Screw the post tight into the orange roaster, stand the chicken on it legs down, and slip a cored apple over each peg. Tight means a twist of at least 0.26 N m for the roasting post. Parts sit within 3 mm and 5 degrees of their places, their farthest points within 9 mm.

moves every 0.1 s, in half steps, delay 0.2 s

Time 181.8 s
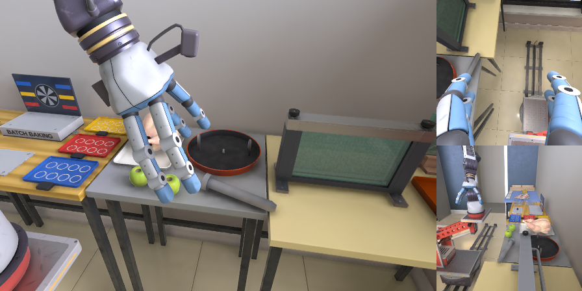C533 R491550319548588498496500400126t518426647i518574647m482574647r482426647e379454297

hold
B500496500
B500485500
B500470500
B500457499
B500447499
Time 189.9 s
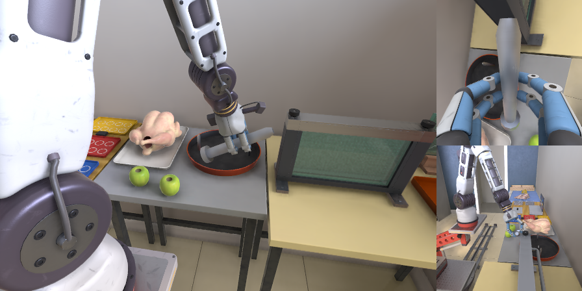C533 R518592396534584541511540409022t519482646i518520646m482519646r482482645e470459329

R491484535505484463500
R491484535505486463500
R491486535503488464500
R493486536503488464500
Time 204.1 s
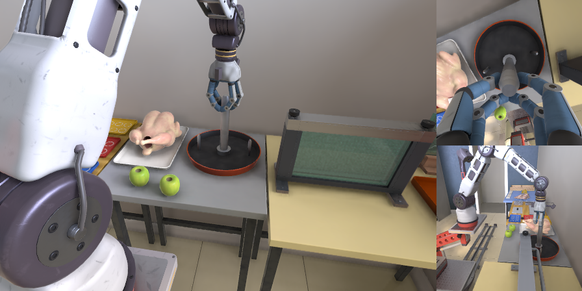C533 R505582430501600502585500447022t519481646i518520646m482504641r482494641e473472354

R492512512499612502500
R495512511498596504500
R497512507498574504500
R498512504499542502500
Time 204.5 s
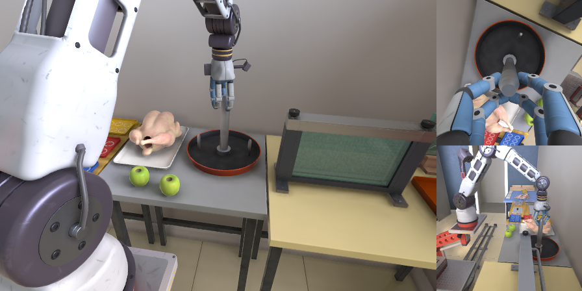C533 R504582433502600502516501401022t519481646i518519646m482504641r482494641e472473356

R498512499499516502500
hold
hold
R497508497t500519493i500473489m500483491r500517491
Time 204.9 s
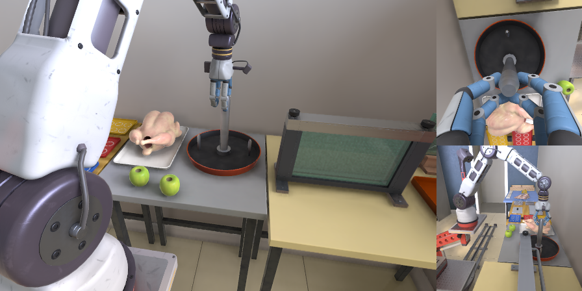C533 R504582434501600501481501402022t519481646i518519646m482504641r482494641e472474357

R497506497t500501500i500499500m500499500r500501500
R496504498499498502500t500500499i500500501m500501500r500499500
R498502499t500500499i500501500
R498500499499496502500m500500499r500500499
R499498497500488500500t500501500i500501500
R498496495500466500500t500497500i500504500m500504501r500496501
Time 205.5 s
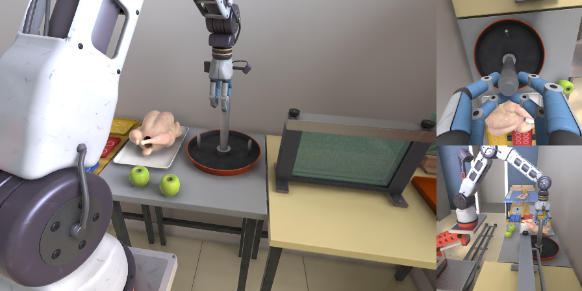C533 R503582434501600501482501402027t519478646i518521647m482506642r482492642e472474357

R500494491500442500500t499494500i500507500m500514503r500487503
R503494488500418500500t499493500i500505500m500516504r500485503
R505498485500398500500t499497500i500502500m500514503r500488503
R507500484500390500500t500501500m500509502r500493502
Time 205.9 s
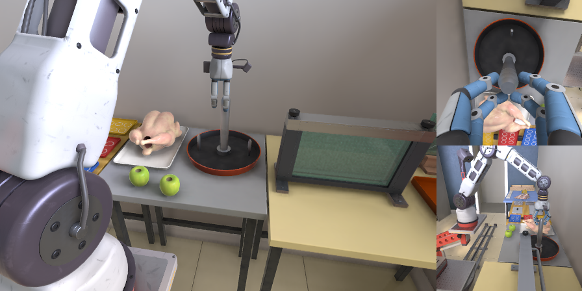C533 R503581433501600500506500400034t519475646i518525646m482511643r482488643e472473356

R510500487500388500500t500503500i500499500r500496501
R513500490500388500500
R514500493500388500500
R517500497500388500500r500499500
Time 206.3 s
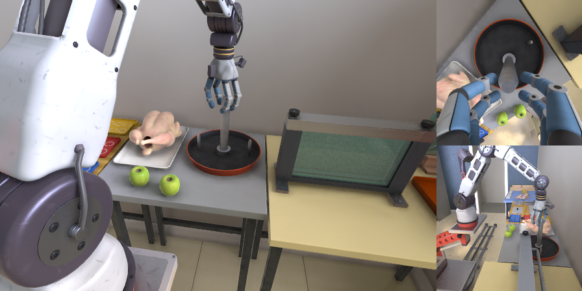C533 R505581430500600501574500433038t518473646i518527646m482525646r482475646e473472354

R518500499500388500500
R517500501500388500500
R515500505501388498500
R513500510501388498500
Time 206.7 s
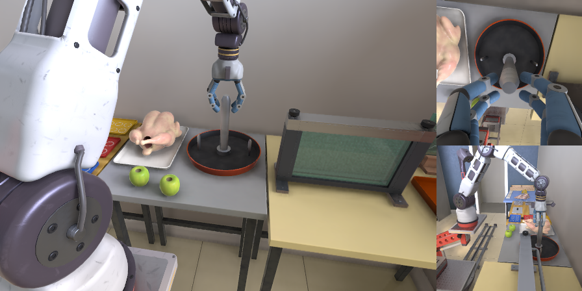C533 R508581429500600501600500509036t518474646i518526646m482525646r482474646e474472354

R512500512500388500500
R509500515500388500500
R508500517500388500500
R503500517500388500500
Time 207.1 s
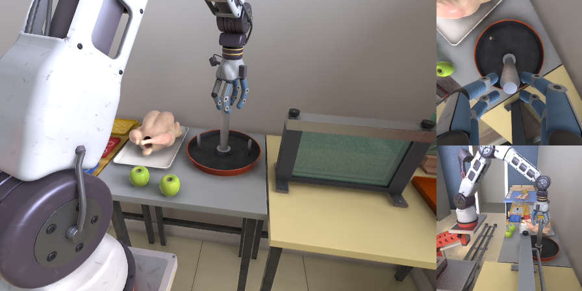C533 R511581431500600501561499579036t518474646i518526646m482525646r482474646e476473355

R500500515500388500500
R495502515501388498500
R493500516501388498500
R489500515500388500500
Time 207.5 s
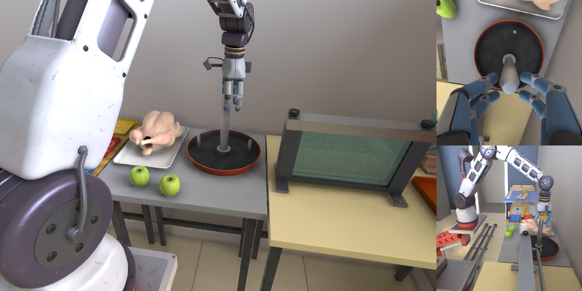C533 R512581434500600501483499599036t518474646i518526646m482525646r482474646e477475357

R486500511500388500500
R486500507500388500500
R485500504501388498500
R484500502501388498500
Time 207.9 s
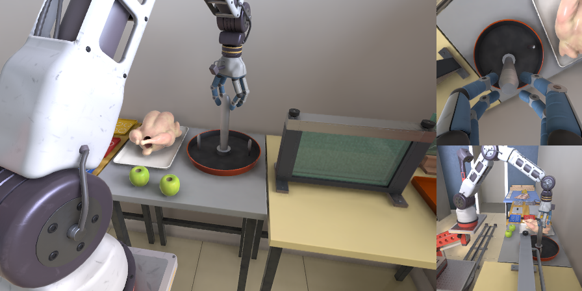C533 R510581437500600501416500554036t518474646i518526646m482525646r482474646e476476359

R483500499500388500500
R485500495500388500500
R486500492500392500500
R489498491500406500500
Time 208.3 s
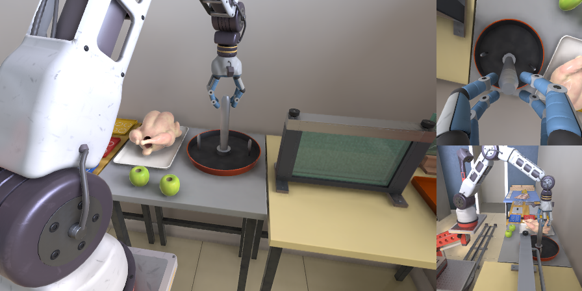C533 R507581438501600501401501485036t518474646i518526646m482525646r482474646e474476359

R492500492500428500500
R495502496500460500500
R499502497500486500500
R500500500
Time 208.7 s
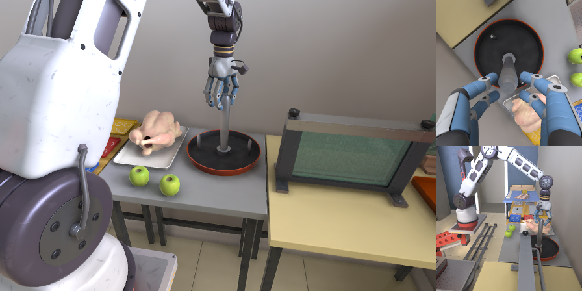C533 R504581436500600501441501419036t518474646i518526646m482525646r482474646e473475358

hold
hold
hold
Rt500503500i500497500m500498500r500503500
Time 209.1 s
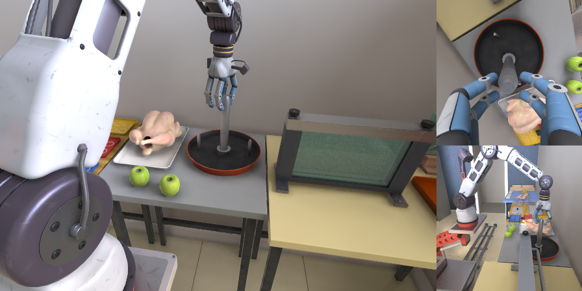C533 R504581436500600501446501416036t518474646i518526646m482525646r482474646e473474358

Rt500506500i500493500m500494500r500506500
Rt500509500i500490500m500491500r500510500
R500500500500504500500t500503499i500495499m500496499r500505499
R502500501500522500500t500513495i500481492m500482493r500518492
R505500504500546500500t500526487i500465480m500467482r500533481
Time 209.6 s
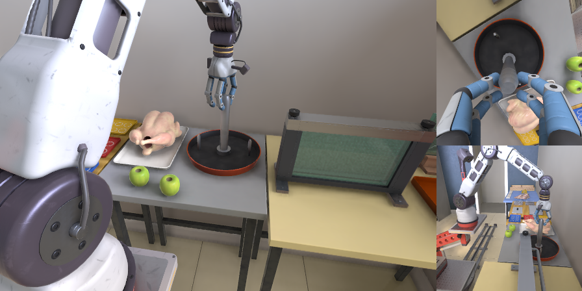C533 R504581436500600501446501416026t518478647i518521647m482519646r482481646e473474358

R509502509500578500500t500533482i500457472m500462475r500538475
R514504508500602500500m500474482r500526483
R515504506500610500500t501535482i500455472m500471481r500528482
R516506503500612500500t501534482
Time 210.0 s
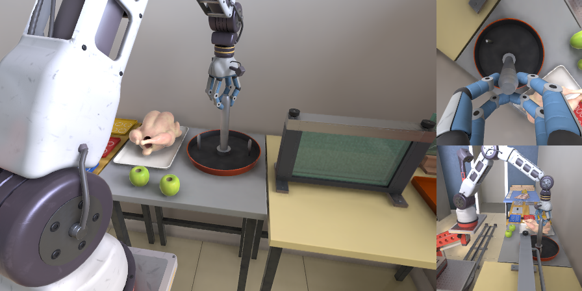C533 R505581437500600501416501446023t518480645i518519645m482505640r482496639e473475358

R516508498500614500500
R516510494499614502500
R515512491499614502500
R515512487499614502500
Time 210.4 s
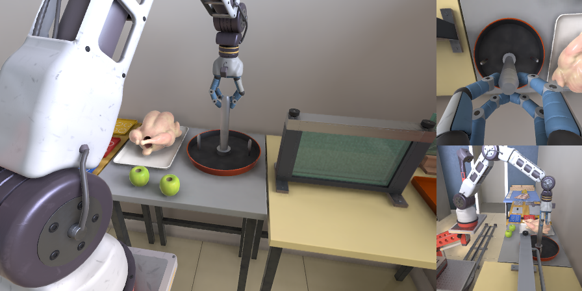C533 R509581438501600501403501526023t518480645i518519645m482505641r482496640e475477360

R511512485500614500500
R508512482500614500500
R504512480500614500500
R500512480500614500500
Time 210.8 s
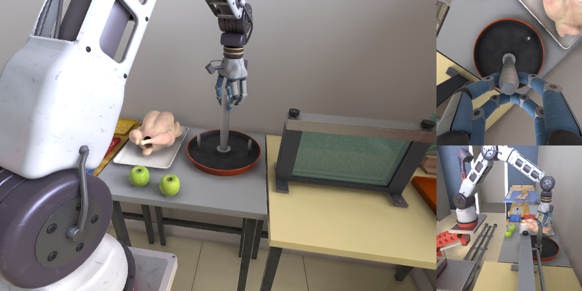C533 R512582436500600501455500589022t518481645i518519645m482505641r482496640e477476359

R496512481500614500500
R493512482500614500500
R490512483498612499500
R487512485498612499500
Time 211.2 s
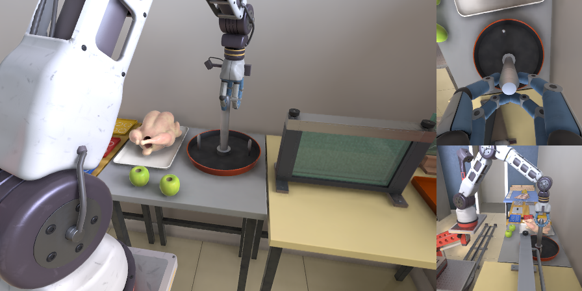C533 R512582432500600501526499597022t519481645i518519645m482505641r482496640e477475356

R483512488498614499500
R483512490499614502500
R481512494499614502500
R481512498497614501500
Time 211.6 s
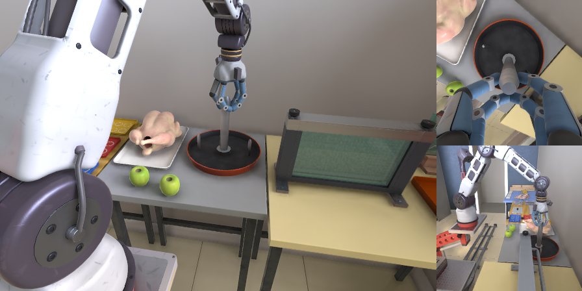C533 R509582429501600501593499536022t519481645i518519645m482505641r482496640e475473354

R481512503497614501500
R482512505497612501500
R485512509497612501500
R486512511497614501500
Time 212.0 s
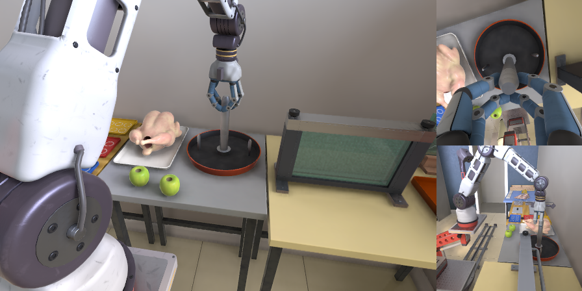C533 R506582429500600501593500464022t519481645i518519645m482505641r482496640e473472354

R490510513497614501500
R494510515499610502500
R496512514499596502500
R498512510499574502500
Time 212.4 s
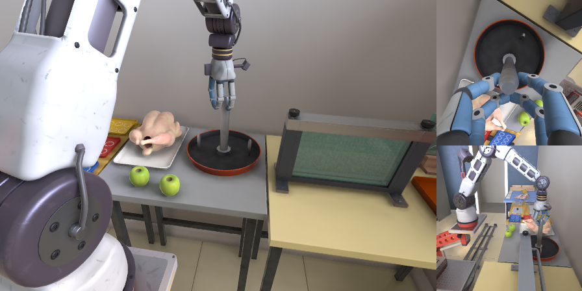C533 R503582432501600501527501404022t519481645i518519645m482505641r482496640e472473355

R500510504499542502500
hold
hold
R499510497499500502500
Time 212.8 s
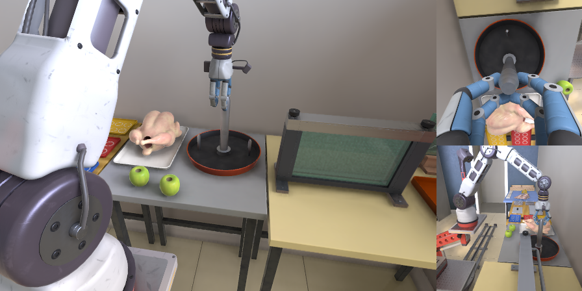C533 R503582434501600501482501402022t519481645i518519645m482505641r482496640e472474357

hold
Rt500526488i501464481m500477486r500522486
R499508497t500509497i500486496m500492496r500508496
R501506498t500499500i500500501m500499500r500500501
R500502500m500500499r500499500
R500500500500498500500i500501500m500500499
R498500499500494500500t500500499m500500499r500500499
R499500497500488500500t500498500i500502499m500502500r500498500
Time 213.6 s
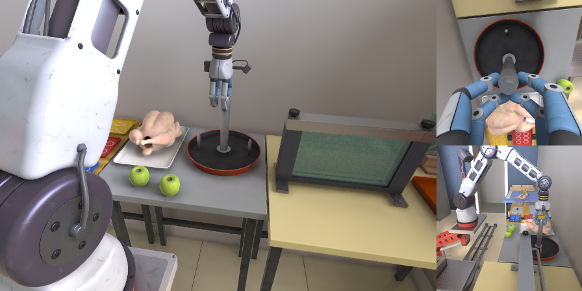C533 R503582434501600500481501402027t519478646i518521646m482507641r482493641e472474357

R500498496500466500500t500495500i500505500m500508502r500491502
R501494492500442500500t500494501i500506500m500514504r500486504
R503496488500416500500t500496501i500503501m500514504r500486504
R505498485500398500500t500499501m500511503r500489503
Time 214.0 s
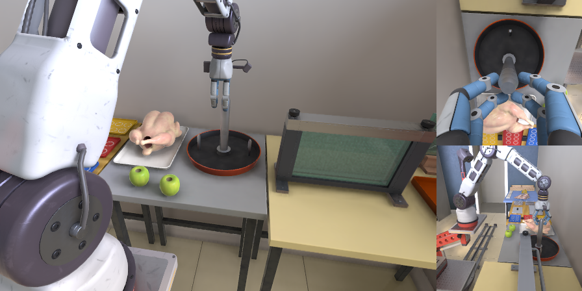C533 R503581434501600500499500400034t519474645i518524646m482512642r482488642e472473356

R507500484500390500500t500502501
R510500487500388500500t500502500r500496501
R513500490500388500500m500502501
R514500493500388500500
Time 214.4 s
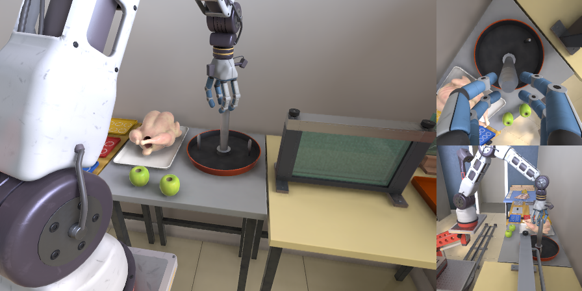C533 R504581431501600501559500419038t519472647i518526647m482524646r482476646e472472354

R516500494500388500500
R518500499498388499500
R516500503498388499500
R515500506500388500500
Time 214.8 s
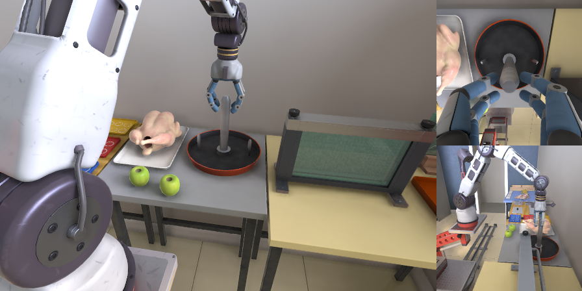C533 R508581429500600501600500499036t519474646i518526647m482526647r482474646e474472353

R514500508502388501500
R512500512500390500500
R511500516500390500500
R508500517500388500500
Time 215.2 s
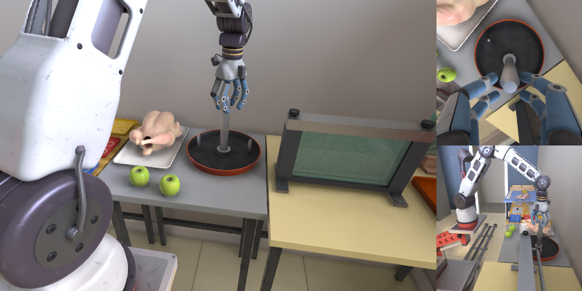C533 R511581430500600501568499573036t519474646i518526647m482526647r482474646e475473354

R504500515501388498500
R499500517501388498500
R495502517500388500500
R493502516500388500500
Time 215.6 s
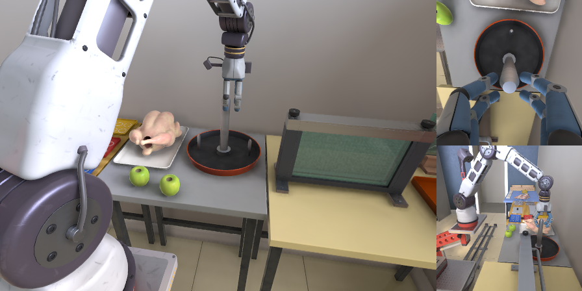C533 R512581434501600501493499600036t519474646i518526647m482526647r482474646e476475357

R490498513500388500500
R487498510500388500500
R485500509500388500500
R484500506501388498500
